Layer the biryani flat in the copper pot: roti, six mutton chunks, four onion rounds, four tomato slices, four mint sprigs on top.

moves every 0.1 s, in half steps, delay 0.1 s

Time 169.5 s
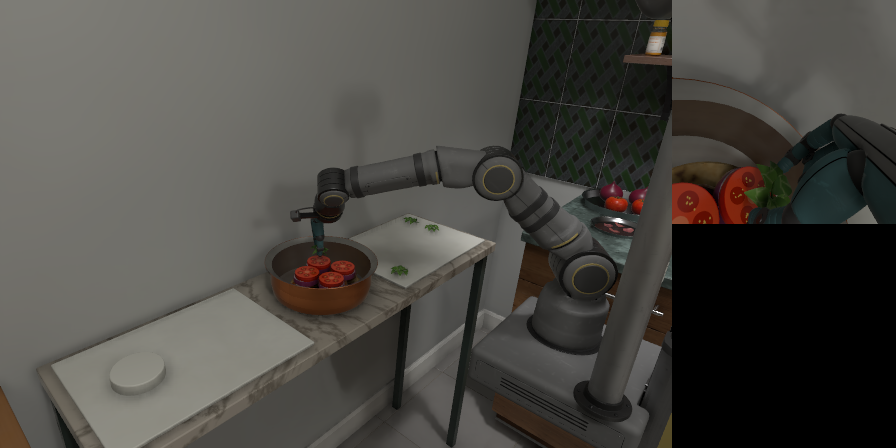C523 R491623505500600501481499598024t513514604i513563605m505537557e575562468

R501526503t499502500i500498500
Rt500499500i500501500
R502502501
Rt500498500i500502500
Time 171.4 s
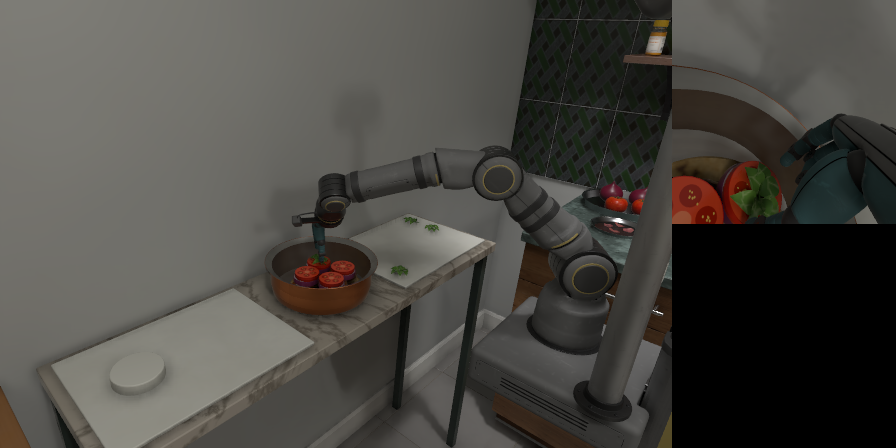C523 R492624506500600501483499599034t512507604i513571605m505537562e576561467

R586470519500538500500
R594474520500540500500
R594480520500542500500
R596488521498542499500
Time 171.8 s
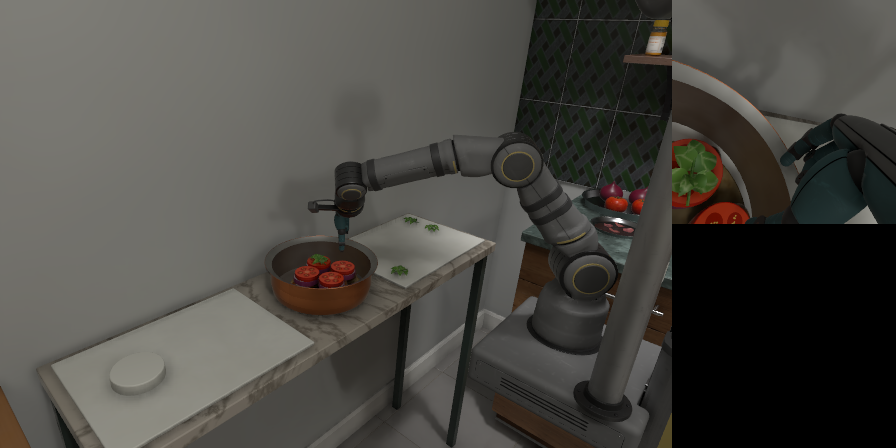C523 R507618509499600502505498600035t512507604i513572605m505537562e584554466

R596496521499542497500
R596502521499542497500
R594504520501540498500
R590506518501540498500
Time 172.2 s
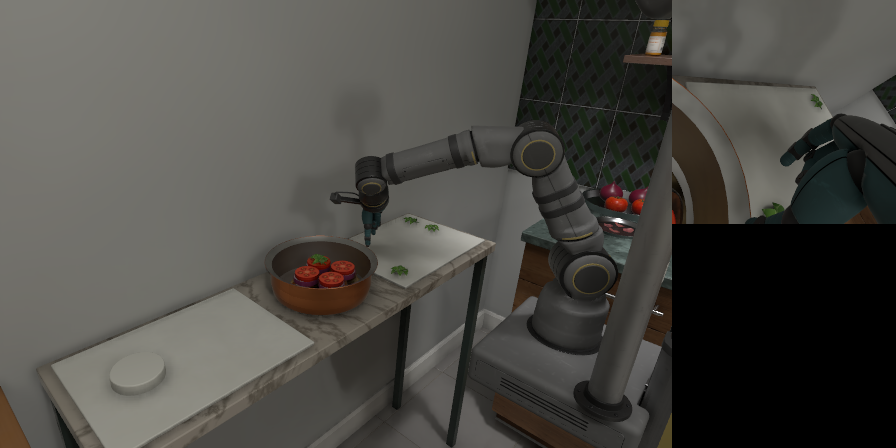C523 R522617512500600501528499596035t512507604i513572605m505537562e592549466

R584506518500536500500
R564504513498528499500
R543502511498518499500
R521500507
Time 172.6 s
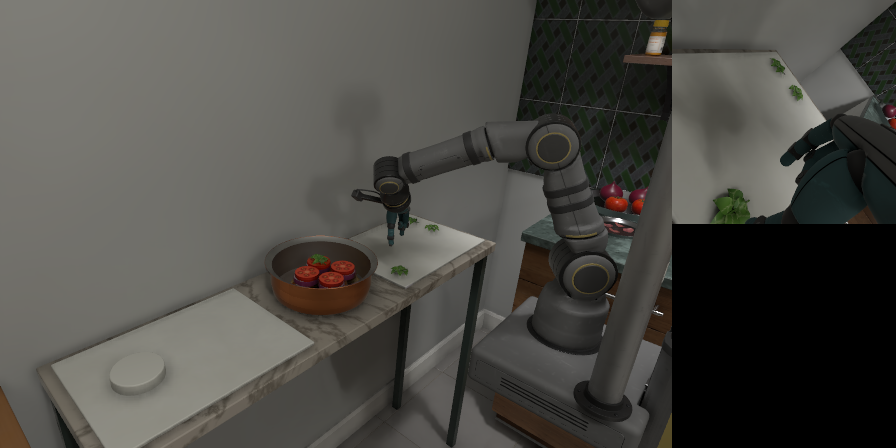C523 R540618515500600501552499586035t512507604i513572605m505537562e598546466

R507500503501504498500
hold
hold
hold
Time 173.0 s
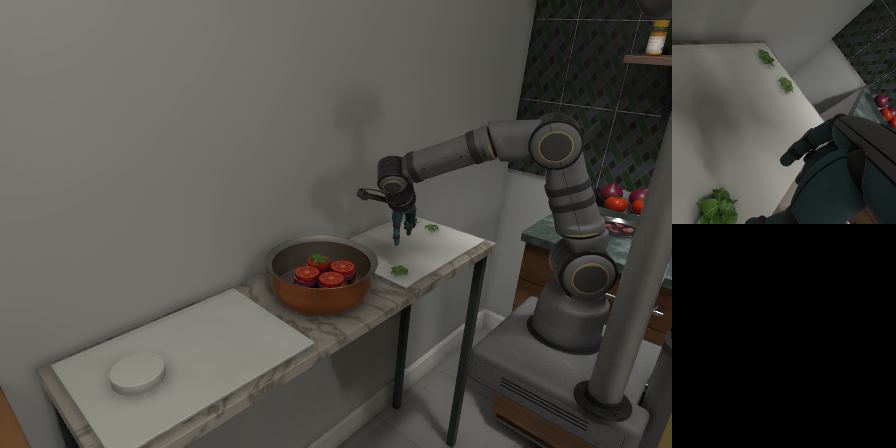C523 R542618516501600501555498583035t512507604i513572605m505537562e599546466

R499512502500496500500
R497530501500492500500
R496558498500488500500
R495578498499484502500
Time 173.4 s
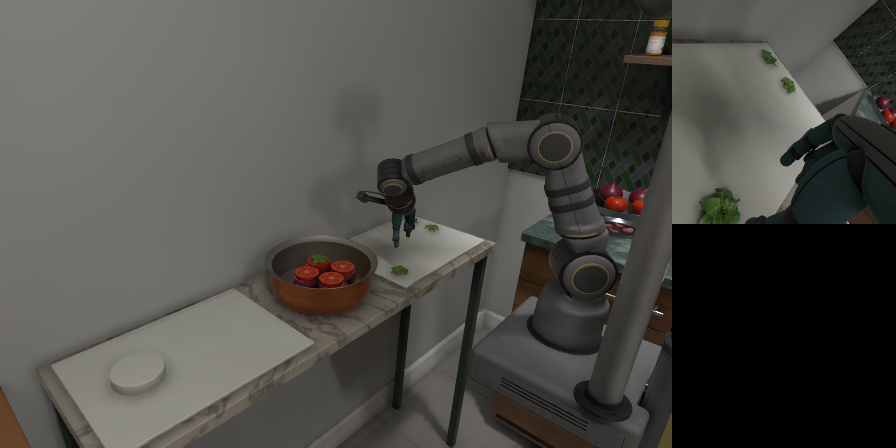C523 R542621516501600501554498584035t512507604i513572605m505537562e599546466

R496584498
R500574500
R502556501
R502538501500500500500
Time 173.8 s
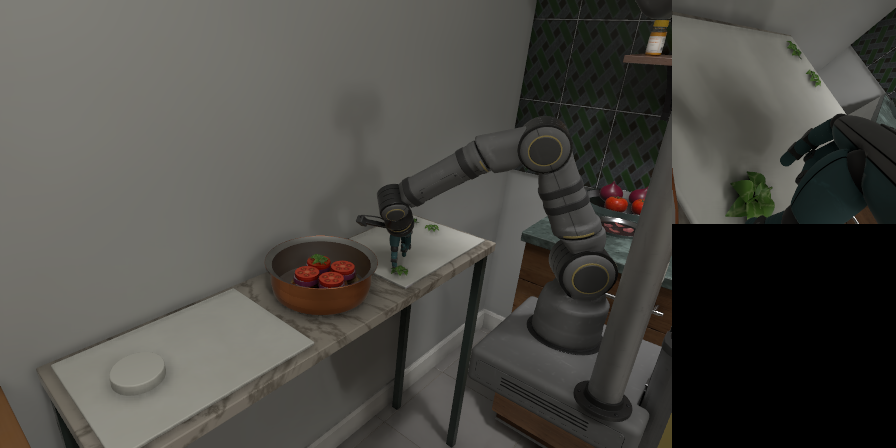C523 R541635515500600501548499588035t512507604i513572605m505537562e594548466

R499520502
hold
hold
Rt500504500i500496500
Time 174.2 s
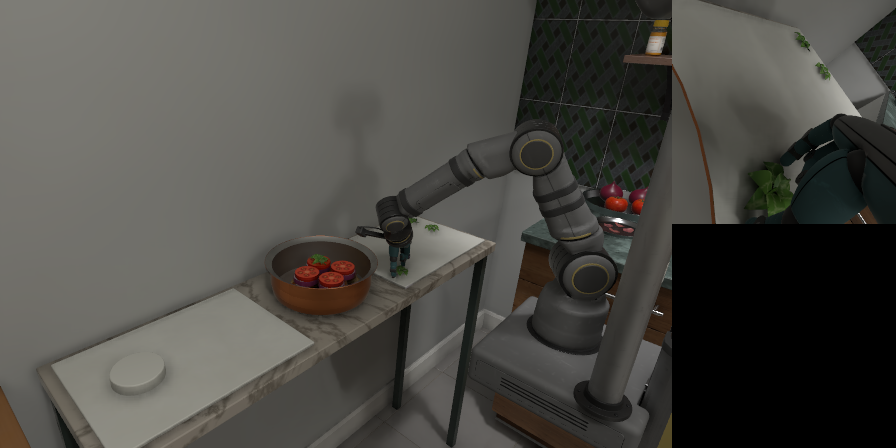C523 R541640515501600501548499588035t512507604i513572605m505537562e592549467

Rt500506500i500494500
Ri500494500
Rt500504500i500495500
Rt500504500i500495500
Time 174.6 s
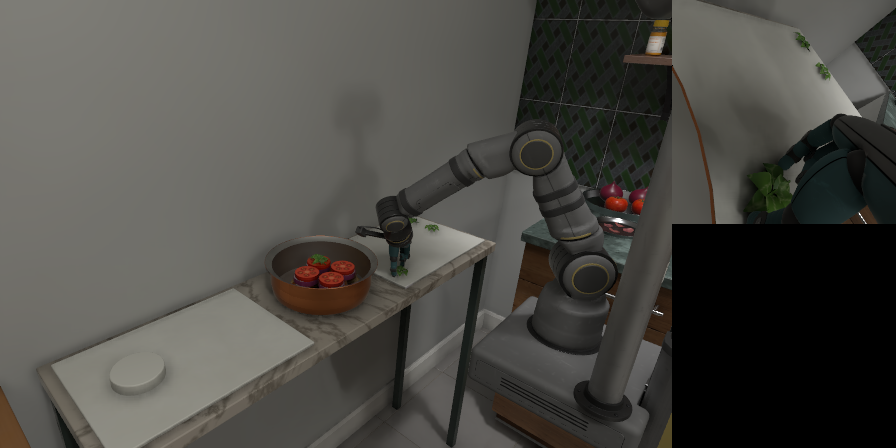C523 R541640515501600501548499588027t512512604i513566605m505537562e592549467

Rt500500501i500499500
Rt500504500i500497500m500500499
Rm500500497
Ri501496500
Rt501504500m500500497
Ri500495500
Rt500504500
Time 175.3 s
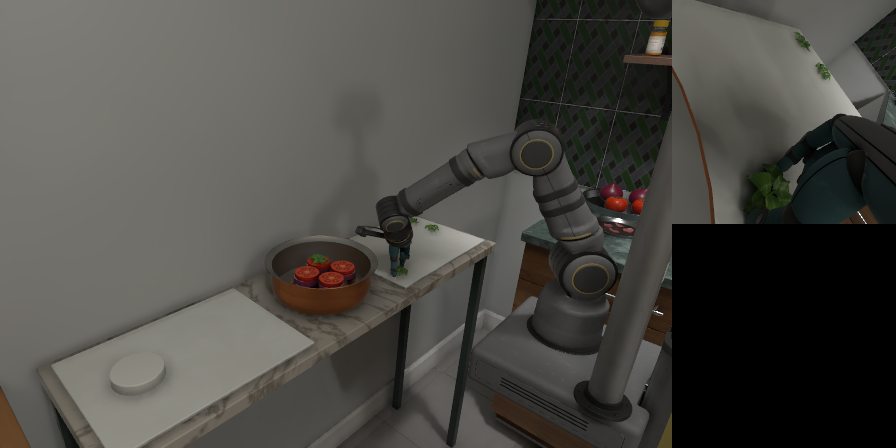C523 R541640515500600501548499588025t513513605i513565605m505537559e592549467

Rm500500499
hold
R502498501
R502488501
R500474500500498500500
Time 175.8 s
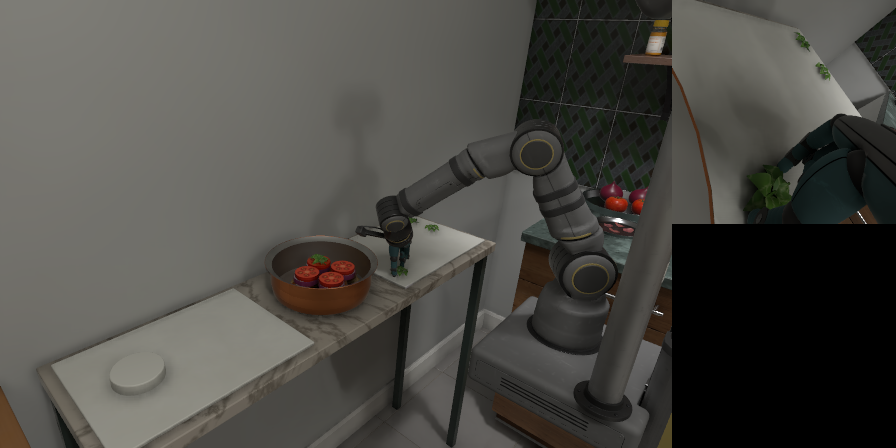C523 R541640515500600501548499588024t513513605i512564605m505537558e592549467

R492448499500494500500t500506499i501495499
R483426494500486500500
R468410488500480500500
R454410481500476500500
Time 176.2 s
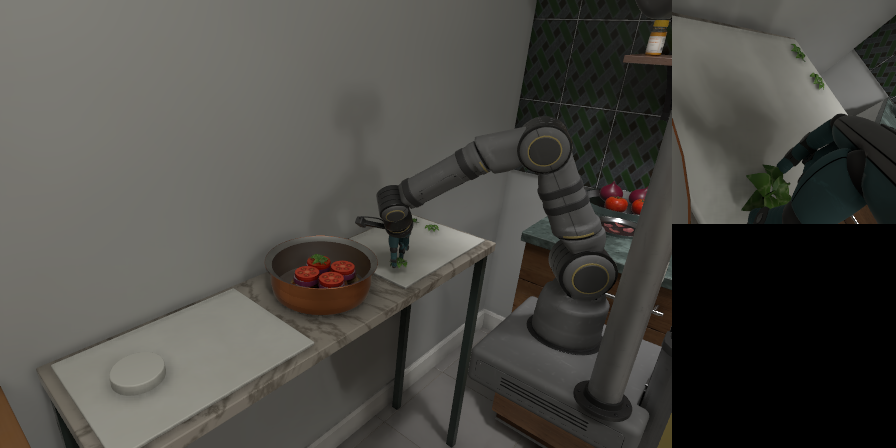C523 R540632515500600501544499590023t513514605i513563605m505537558e595547466

R432428472500474500500
R413450463500472500500
R402474460500472500500
R398490459500472500500
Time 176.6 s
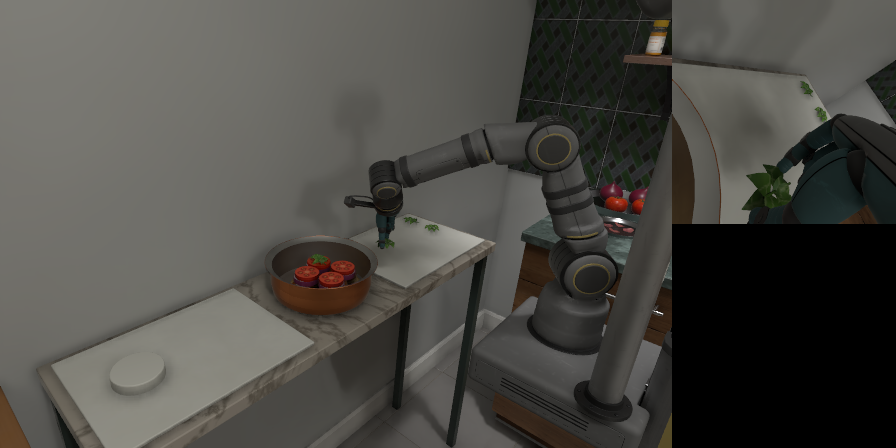C523 R528618510500600502529498596023t513514604i513563605m505537558e596547465

R402498460500474500500
R412500463500476500500
R433500472499482502500
R455500482499488502500
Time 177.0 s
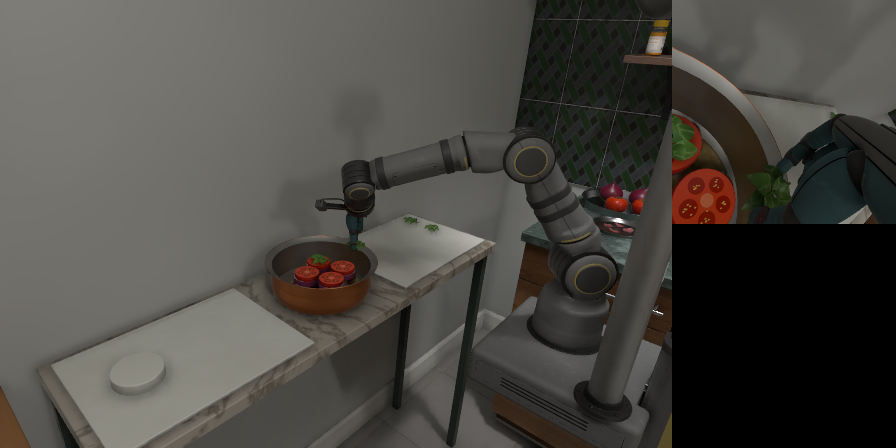C523 R512616503501600502515498599022t513515604i513563605m505537558e585553464

R477500492
hold
hold
hold
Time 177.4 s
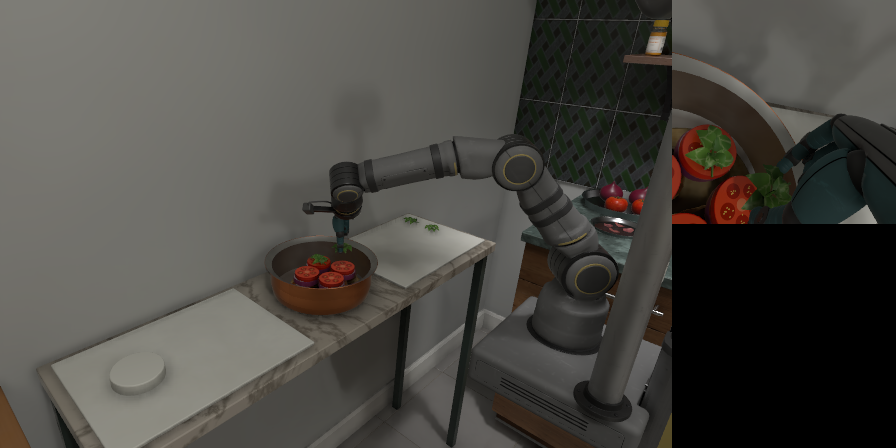C523 R504617500500600501508499600022t513515604i513562605m505537558e582556464

hold
hold
hold
R503498503
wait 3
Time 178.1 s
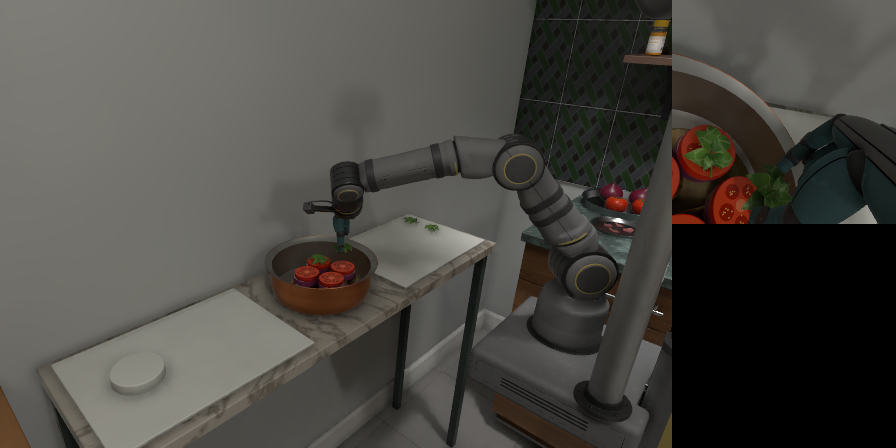C523 R504617500500600501508499600022t513515604i513562605m505537558e582556464

R500510500
R500524500
R502542501
R501550503
R501544503
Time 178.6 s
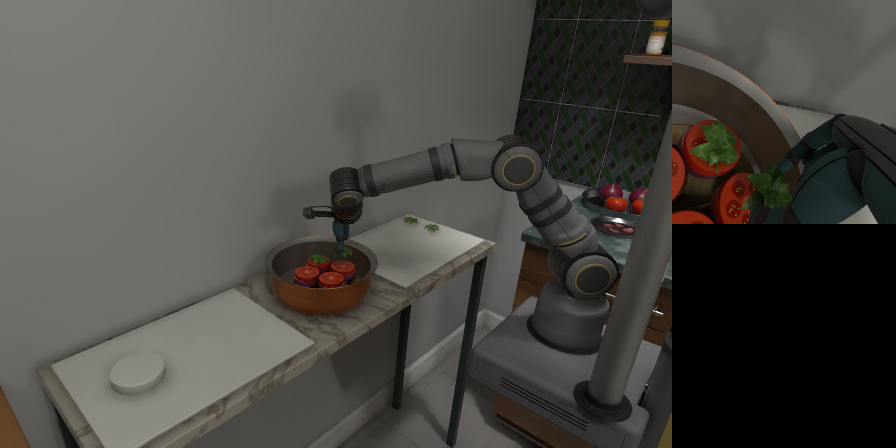C523 R504620500500600501508499600022t513515604i513562605m505537558e581556464

R501532503t500503500i500497500
R501518503t500501500i500499500
Rt500499500i500501500
Rt500499500i500501500
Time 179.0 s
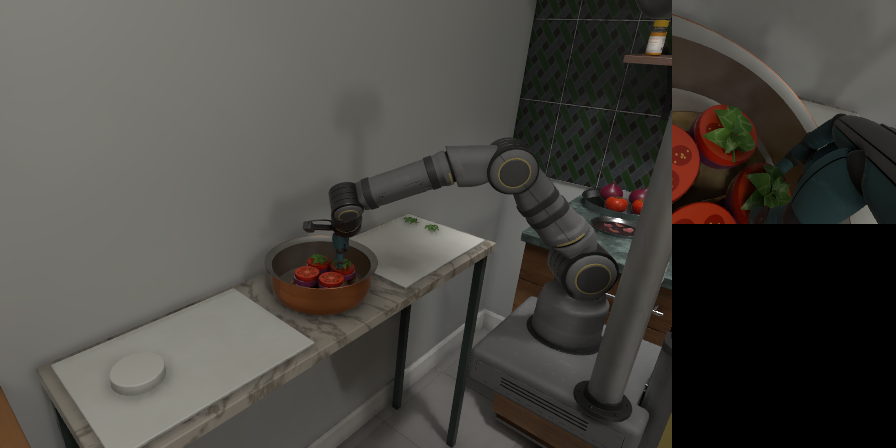C523 R504627500500600501508499600022t512515604i513563605m505537558e580557464

Rt500498500i500502500
Rt500497500i500503500
Rt500494500i500506500m500500501
Ri500506500m500500503
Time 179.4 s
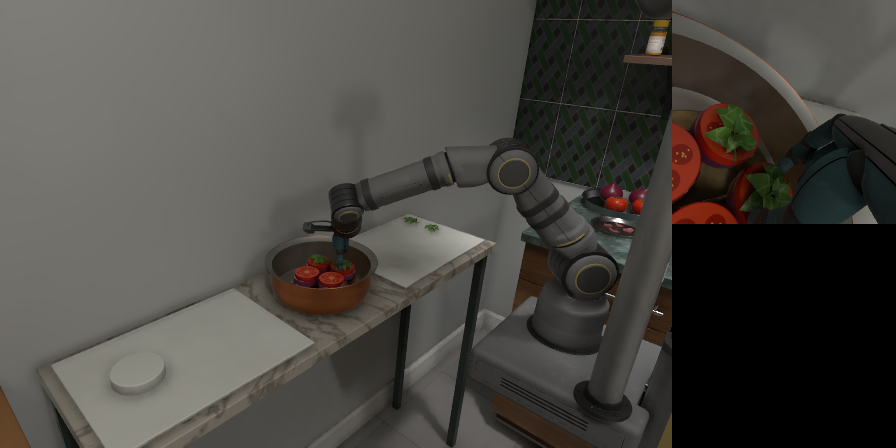C523 R504628500500600501508499600026t512513604i513565605m505537558e580558464

Ri500505500m500500504
hold
Rm500500502
hold
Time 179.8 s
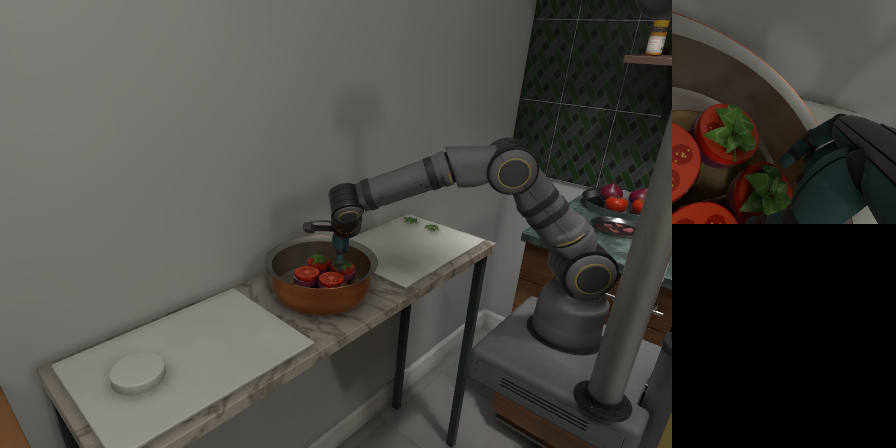C523 R504627500500600501508499600034t512508604i512571605m505537561e580557464

Rm500500501
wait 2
R503484503
R507468508t500499500i500501500
R526450529500502500500
R547444556500506500500
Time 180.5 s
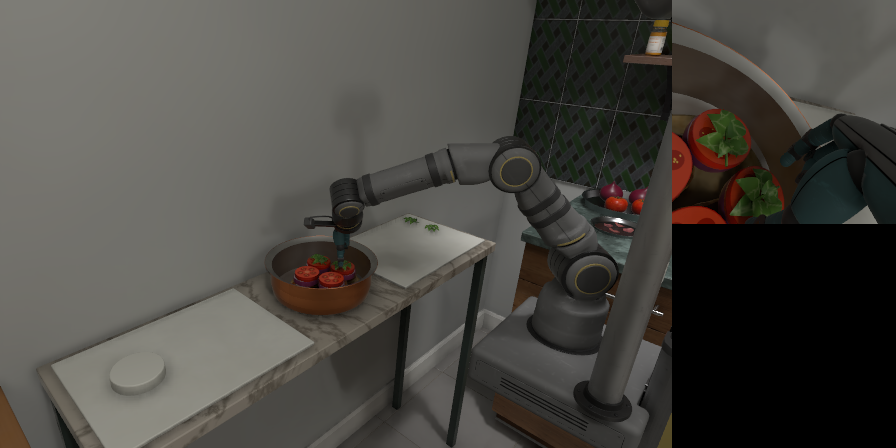C523 R505624501500600501508499600034t512507604i512572605m505537562e581557464

R567448580500508500500
R579458592500510500500
R586472597500510500500
R587484600500510500500
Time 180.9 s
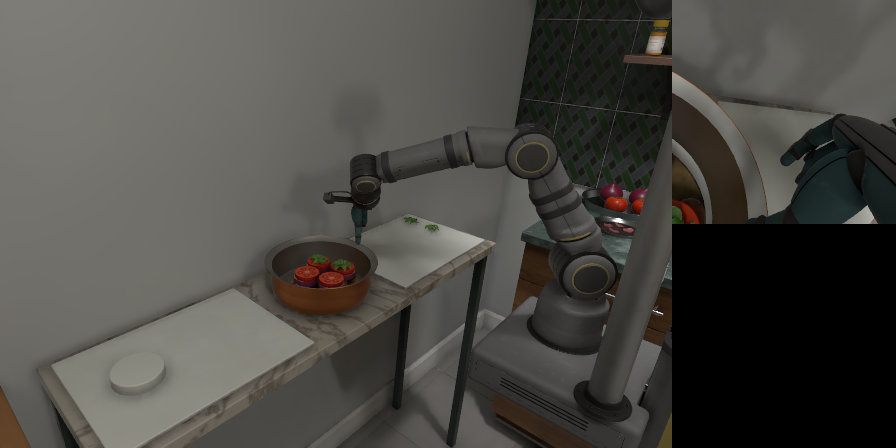C523 R517615515500600502513498599035t512507604i512572605m505537562e589551466

R588494603500510500500
R588498603500510500500
R589500601500510500500
R587502600501510498500
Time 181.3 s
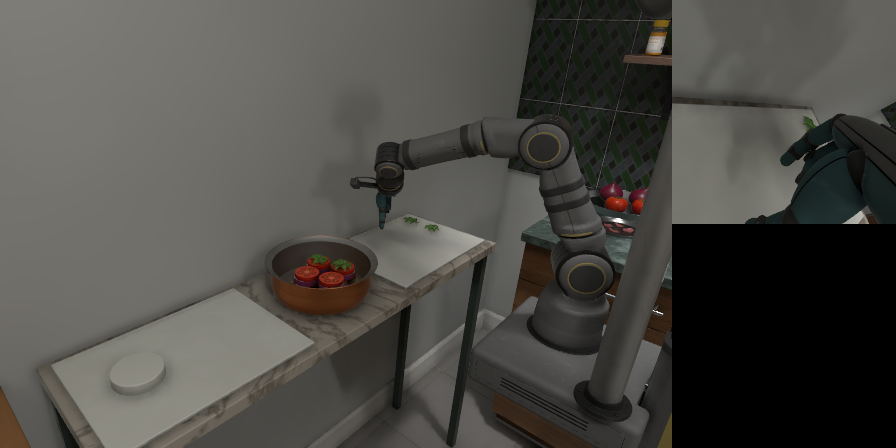C523 R533614534500600501519499598035t512507604i512572605m505537562e597547470

R586504602501510498500
R586506602500510500500
R586508602500510500500
R587510600500510500500
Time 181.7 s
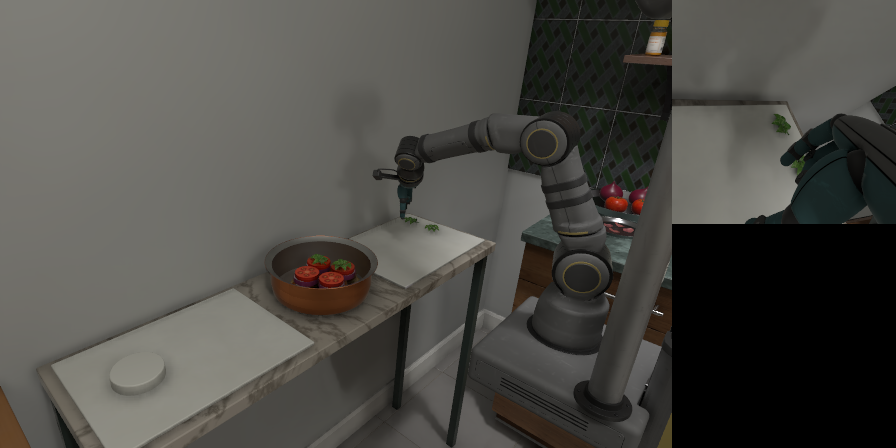C523 R549615552500600501525499597035t512507604i512572605m505537562e600547473

R587510600500510500500
R587510600500510500500
R583510598500510500500
R578510590502510501500
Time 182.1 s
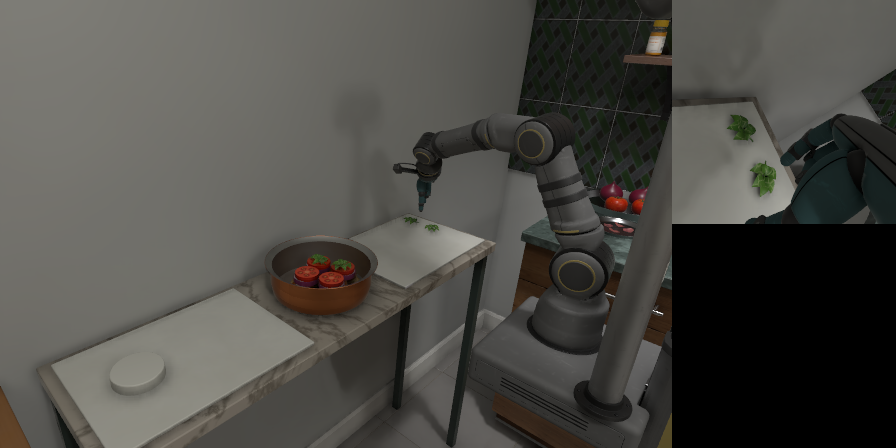C523 R565617570500600501531499595035t512507604i512572605m505537562e601548480

R560508571
R542506547502504501500
R522504525
R509500510501502498500
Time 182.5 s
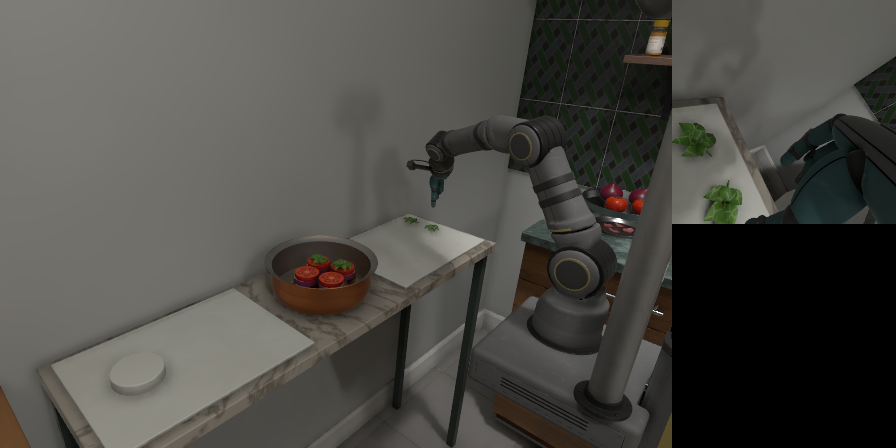C523 R575618583500600501535499594035t512507604i512572605m505537562e600551487

hold
hold
hold
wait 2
R498500499
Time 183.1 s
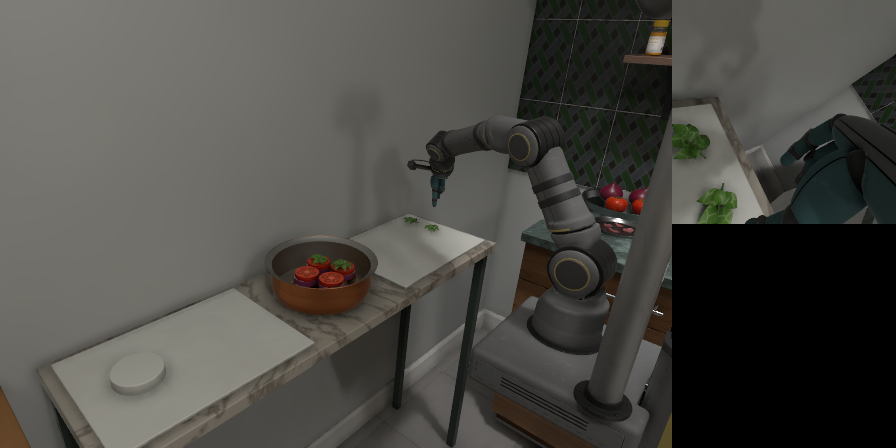C523 R576618583501600501536498593035t512507604i512572605m505537562e600552488

hold
hold
R500500500
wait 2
R500514500
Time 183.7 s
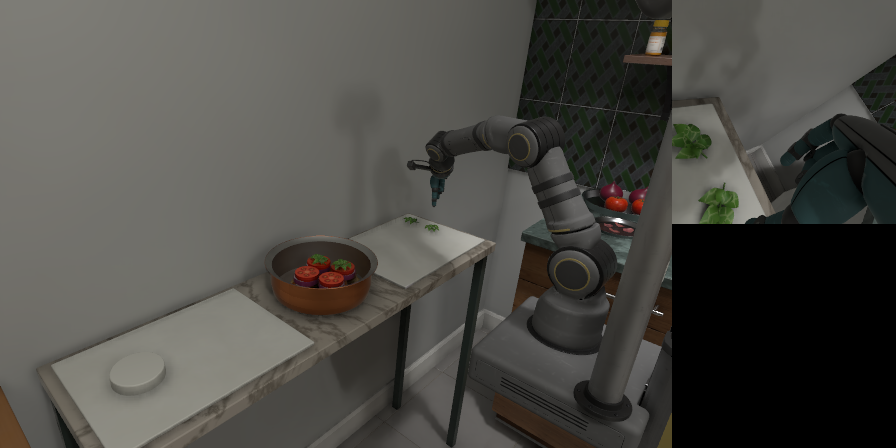C523 R576618583501600501536498593035t512507604i512572605m505537562e600552488

R502530501
R502558501
R503578503
R502584501
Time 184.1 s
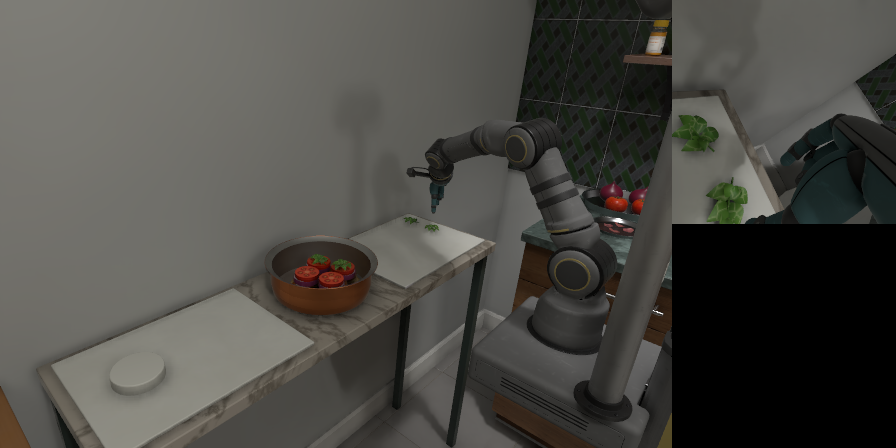C523 R576625583501600501536498593035t512507604i512572605m505537562e599553489

R502574501499502502500
R500556500
R500538500
R500520500
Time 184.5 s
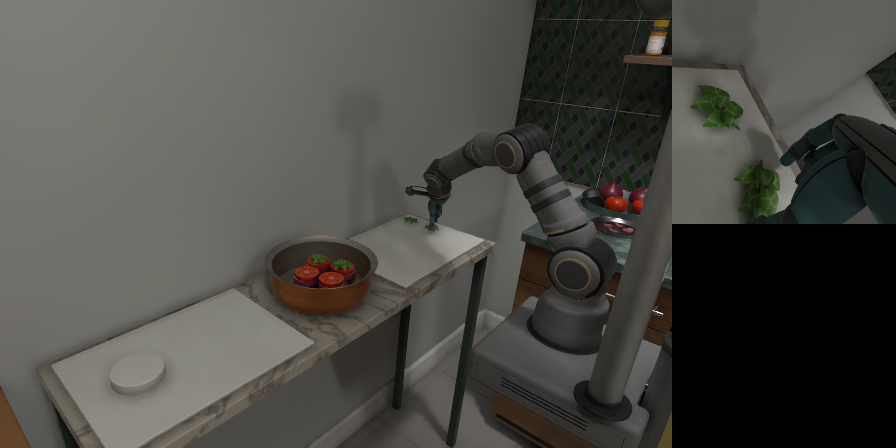C523 R576638583500600501537499593035t512507604i512572605m505537562e595556492

hold
hold
Rt500503500i500497500
Rt500505500i500495500
Ri500495500
